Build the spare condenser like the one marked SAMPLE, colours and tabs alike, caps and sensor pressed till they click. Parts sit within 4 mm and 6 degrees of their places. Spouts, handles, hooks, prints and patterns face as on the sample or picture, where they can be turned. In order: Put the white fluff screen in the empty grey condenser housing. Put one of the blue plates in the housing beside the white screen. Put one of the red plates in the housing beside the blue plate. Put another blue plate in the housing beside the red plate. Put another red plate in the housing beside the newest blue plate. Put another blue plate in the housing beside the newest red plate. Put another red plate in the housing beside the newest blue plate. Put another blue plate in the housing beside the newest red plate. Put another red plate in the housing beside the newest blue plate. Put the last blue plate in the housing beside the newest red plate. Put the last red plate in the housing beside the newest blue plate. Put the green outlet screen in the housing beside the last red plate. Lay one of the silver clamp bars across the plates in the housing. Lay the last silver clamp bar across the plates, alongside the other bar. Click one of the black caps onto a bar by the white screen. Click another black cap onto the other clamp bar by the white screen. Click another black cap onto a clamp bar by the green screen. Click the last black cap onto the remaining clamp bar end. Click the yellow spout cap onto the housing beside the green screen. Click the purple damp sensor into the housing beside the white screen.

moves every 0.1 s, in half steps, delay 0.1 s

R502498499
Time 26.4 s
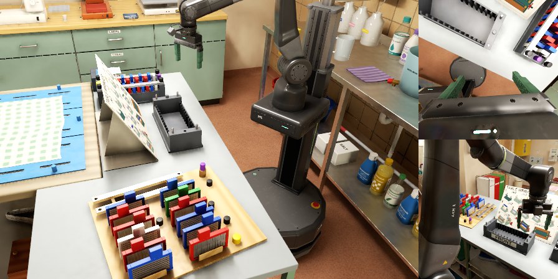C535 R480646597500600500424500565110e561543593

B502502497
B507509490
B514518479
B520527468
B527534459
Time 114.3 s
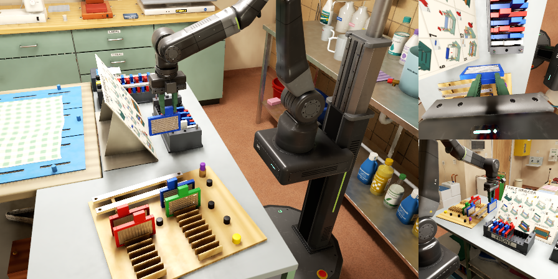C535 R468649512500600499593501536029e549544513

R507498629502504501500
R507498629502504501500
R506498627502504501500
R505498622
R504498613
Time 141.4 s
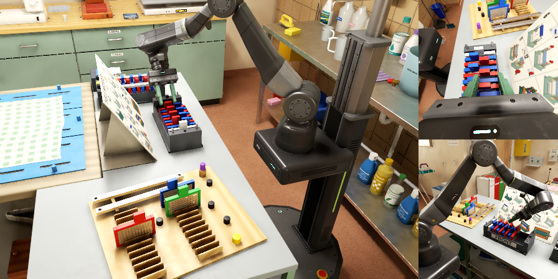C535 R463666541523573436406500467042e517564541

R517502375528494512500
R517502375530494512500
R517502375530494512500
R515502374530494512500
R515500374530494512500
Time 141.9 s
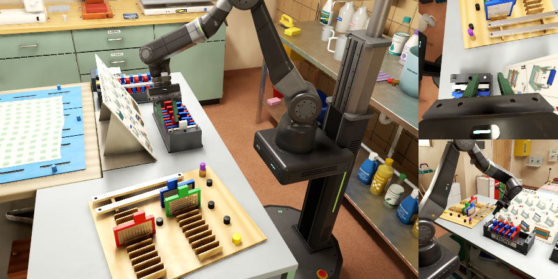C535 R467667507518589459408500462042e529553517

R515500376527494513500
R516500377527494513500
R516500377527496513500
R515500376525496513500
R515502376523496512500
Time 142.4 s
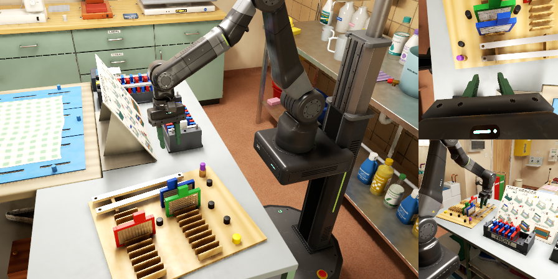C535 R471667473508598485410500457042e538552497

R514504384520496511500
R514504397514498509500
R510506421509500505500
R507506449505500504500
R505506474
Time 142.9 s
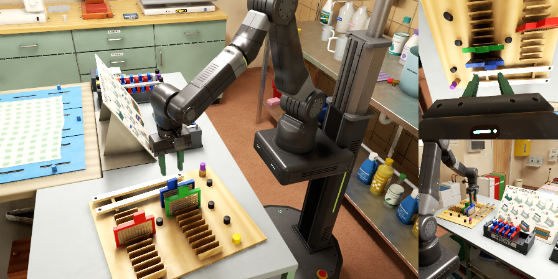C535 R474669446501600500411500455042e539556482

R503502491
hold
hold
hold
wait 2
R501498504
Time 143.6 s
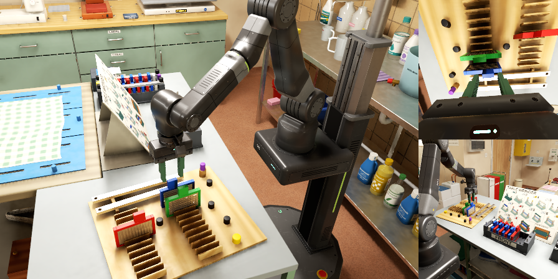C535 R474670444500600500411500455042e539557481

hold
R501500504
hold
hold
R501506503
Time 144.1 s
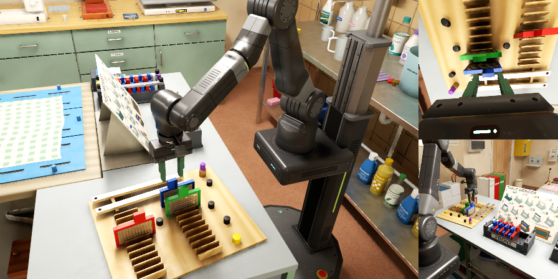C535 R474670444500600500411500455042e539557481

R501514503
R501524503
R501530503
R502524501
R502512501500500500460
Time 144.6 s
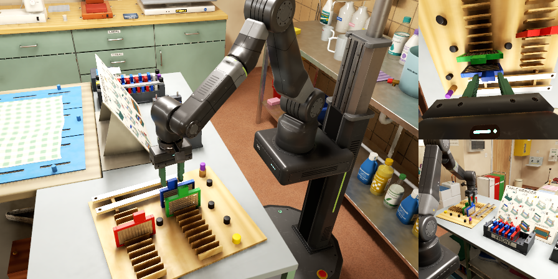C535 R474676444500600500411500455042e537559479

R501504503500500500460
R501500503500500500460
hold
hold
R501498503500500500471
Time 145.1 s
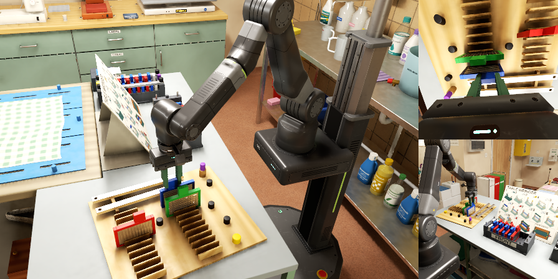C535 R474677444500600500411500455029e537559479

R501496503
R501486503
R501468503500502500500
R501438511500510500500
R501410523500522500500
R500400544500540500500
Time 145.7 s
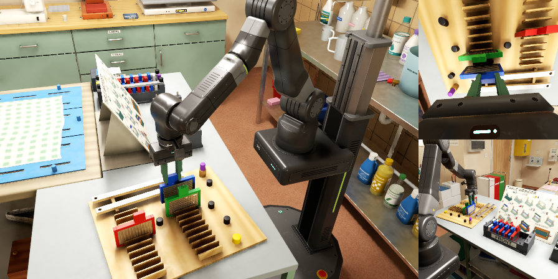C535 R474665446500600500407500463029e541554484

R498410567500558500500
R495432589500572500500
R494454604500578500500
R494476612500580500500
R497492615500582500500
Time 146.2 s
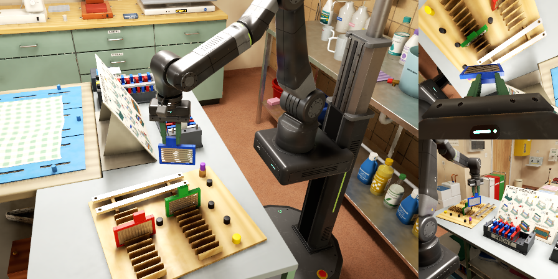C535 R473649467500600500402500519029e549547499

R496498617500582500500
R494498616502582501500
R494498616503582499500
R495498614500580500500
R495500614500580500500
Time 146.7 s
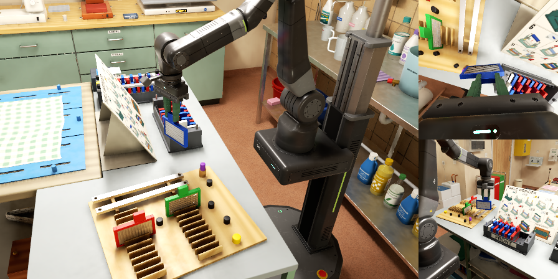C535 R471649498500600500443500582029e551544511

R497500615500582500500
R495498614502582501500
R495498614502582501500
R495498614500580500500
R495498614500580500500
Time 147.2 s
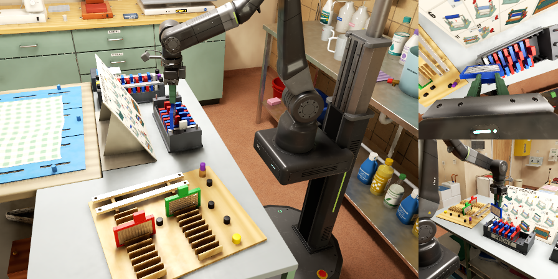C535 R469649529500600500516500599029e549544520

R495498614503582499500
R494498612503582499500
R494498604500580500500
R496498592500574500500
R499500571502562501500
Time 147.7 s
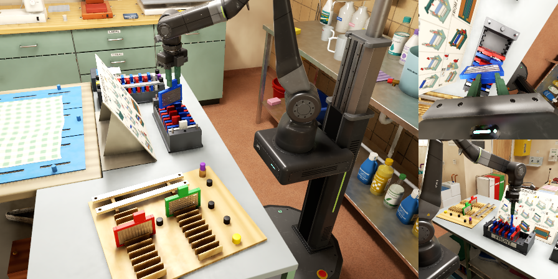C535 R467649561500600499583500556029e543547530

R500498549502548501500
R499498527502530501500
R501498511500514500500
R501498503500506500500
hold
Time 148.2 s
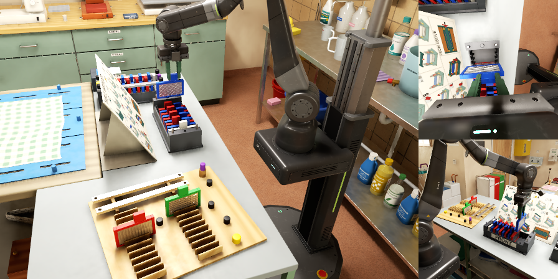C535 R467649569500600500594500533029e541548533

hold
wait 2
R503498497
R504498495
hold
hold
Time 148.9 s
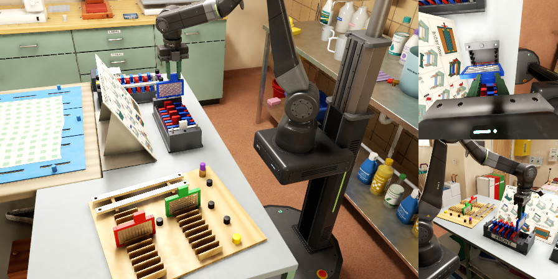C535 R467649568500600500595500533029e541548532

hold
R503504497
R503516497
R503538497
R503558499
R503570499
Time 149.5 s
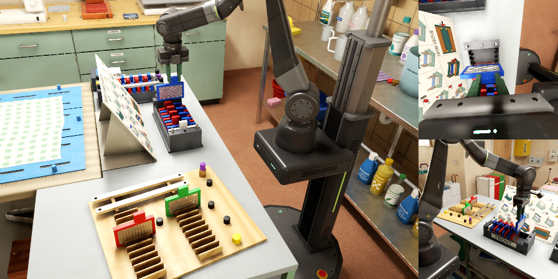C535 R467657568500600500595500533029e538549533

R503572499
R503566499
R503556499
R503540499
R503528499
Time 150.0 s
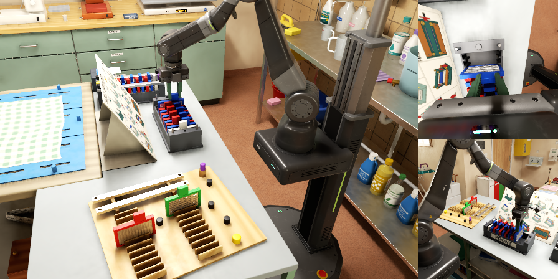C535 R467673568501600500595499533029e529554535

R501514498
R503506499
R503500499
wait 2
R503500499500500500513
hold
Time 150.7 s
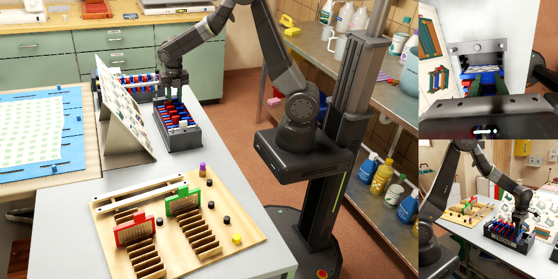C535 R467676568500600500595500533029e528555536

hold
hold
hold
hold
R503490499
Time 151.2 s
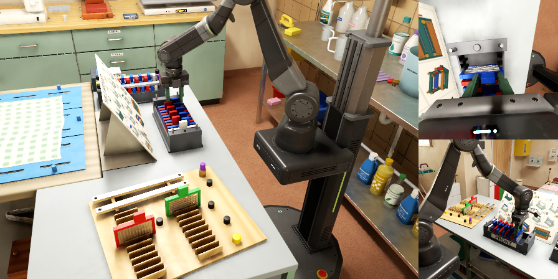C535 R467676568501600500595500533042e528555536

R503474499
R502464494
R500460487
R499468466
R498484436500498500500
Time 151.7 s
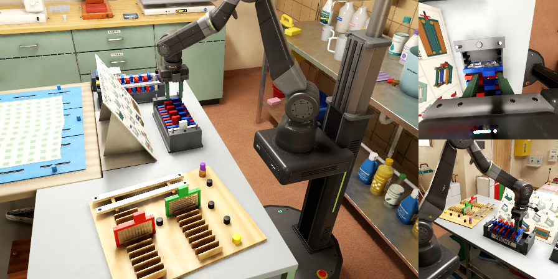C535 R467668565500600500595500532042e532552533

R496494406
R491498383
R491500370499498502500
R491498364499496502500
R493498365
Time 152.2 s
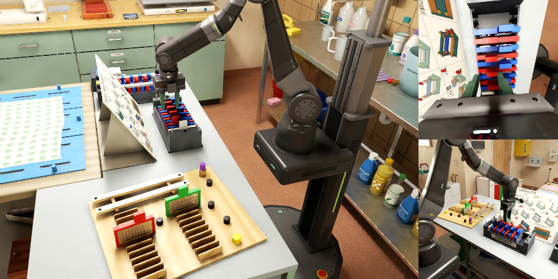C535 R464668534500600500594500535042e535550520

R493498365498496499500
R491500364498496499500
R491500364500496500500
R491498364499494502500
R491498366497494501500
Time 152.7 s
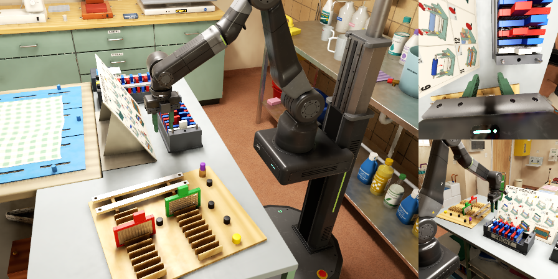C535 R462668497500600501592500538042e534552505

R491498366498496499500
R491500366498496499500
R491500366497494501500
R491498366
R491498366500496500500
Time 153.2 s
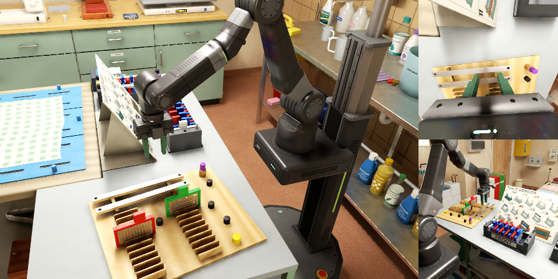C535 R459668461500600500591500542042e531558488

R491498366500496500500
R491500366
R492500368497498501500
R491502377
R493504390498498499500
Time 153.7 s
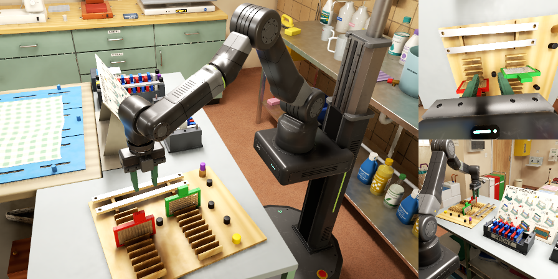C535 R456668422500600500590500544042e528570469

R495506414
R497506442
R498504470
R499502489
hold
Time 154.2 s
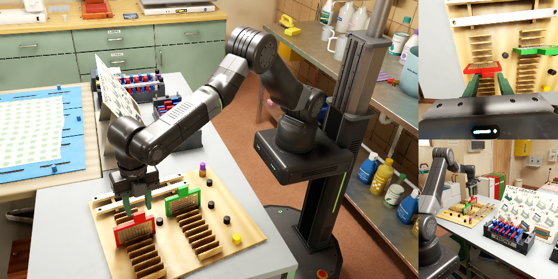C535 R455670410500600500589500545042e526579461

hold
hold
hold
R501498504
R500498506
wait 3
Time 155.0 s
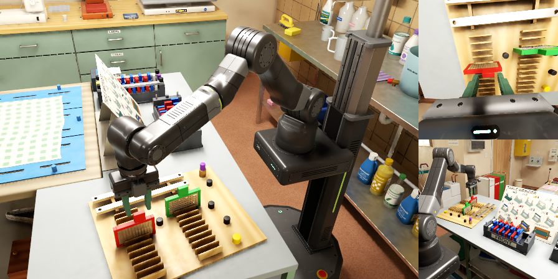C535 R455670411500600500589500545042e526578461

R503504505
R503514505
R501524503
R499530502
R501524503
R501512503498498499460
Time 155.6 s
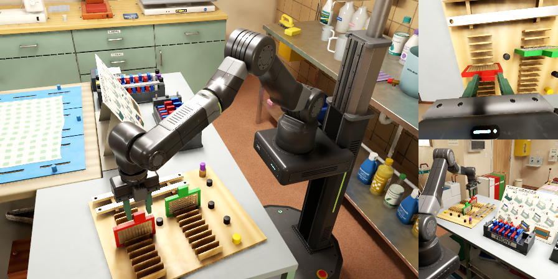C535 R455676411500600500589500545042e524580460

R501504503497498501460
R501500503500500500460
hold
R501498503500500500500
R501498503499500502470
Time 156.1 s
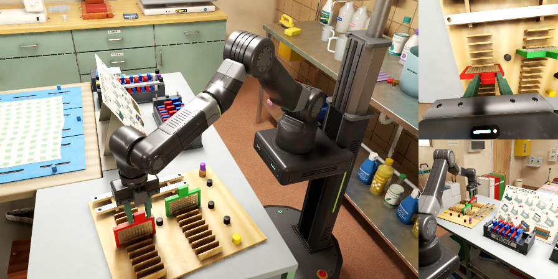C535 R455677411501600500589500545029e524580460

R501496503
R501486503500500500500
R501468504500498500500
R501438515500494500500
R502410530500486500500
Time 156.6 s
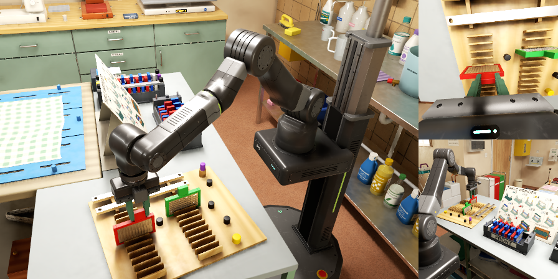C535 R455673411500600499589500546029e526577462

R503400560500470500500
R502408587500456500500
R503430611500444500500
R503452623500434500500
R504474630500430500500
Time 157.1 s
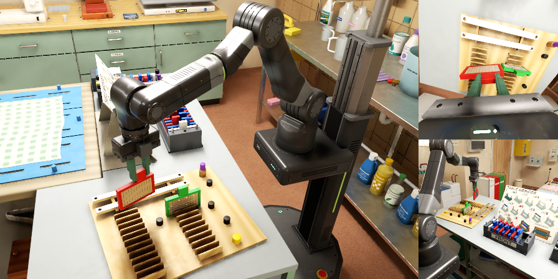C535 R455651432500600499565501576029e532562479

R504490632502430501500
R504496632502430501500
R504498630502428501500
R504498630502428501500
R502498630502428501500
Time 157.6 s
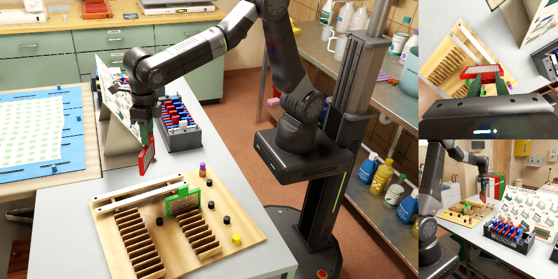C535 R456649467500600499505500600029e537552496

R502498632500428500500
R504498630500428500500
R504498630502428501500
R504498630502428501500
R502498630502428501500
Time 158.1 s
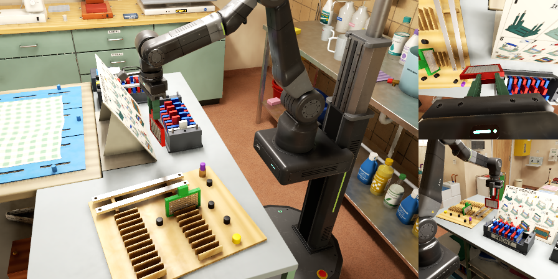C535 R457649506500600499437501577029e539549510

R502498630502428501500
R505500628502428501500
R505498628500430500500
R502498630500430500500
R502498630502428501500
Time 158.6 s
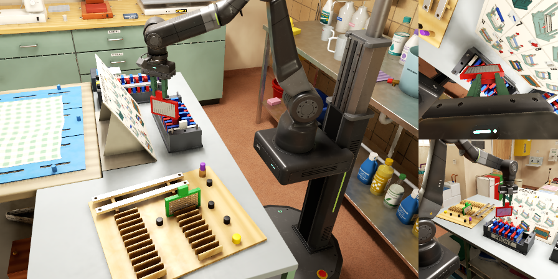C535 R457649537500600499404500529029e538549523

R504498624502432501500
R504496613502438501500
R503498592502450501500
R503498566502464501500
R502498539502478501500
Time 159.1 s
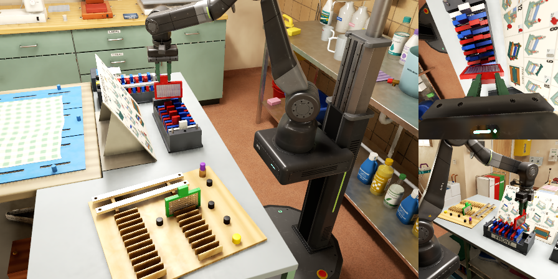C535 R458649567500600500403500475029e534551533

R502498518500488500500
hold
hold
hold
hold
hold
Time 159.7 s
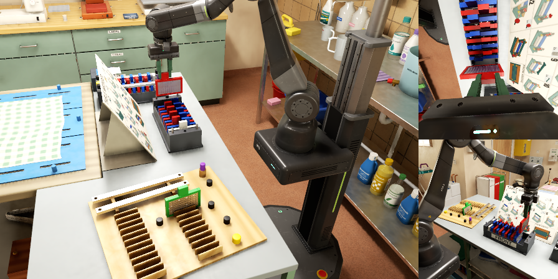C535 R458649571500600500406500467029e534551534

R504498495
R504498493
hold
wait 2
R503504499502500501500
R503516499
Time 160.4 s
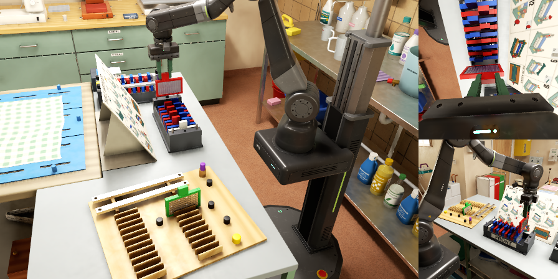C535 R458649570500600500406500467029e534551534

R501538498
R501558498
R503568499
R503570499
R503564499
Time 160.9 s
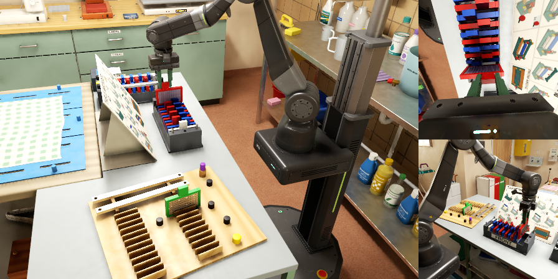C535 R458663570500600500406500467029e527555536

R503556499
R504542499
R504528499
R503514499
R503506499
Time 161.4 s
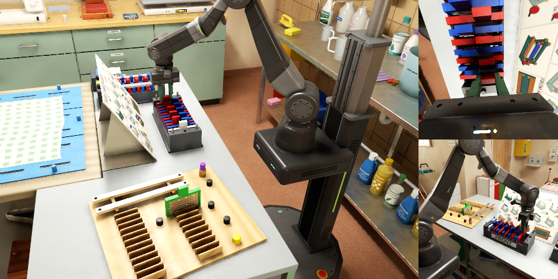C535 R458675570500600500406500467029e522559537

hold
hold
R503500499500500500513
hold
hold
hold
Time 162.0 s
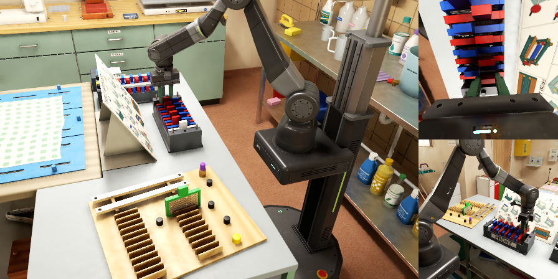C535 R458676570500600500406500467042e522559537

R503490499
R503476499
R504464495
R504460489
R508466471
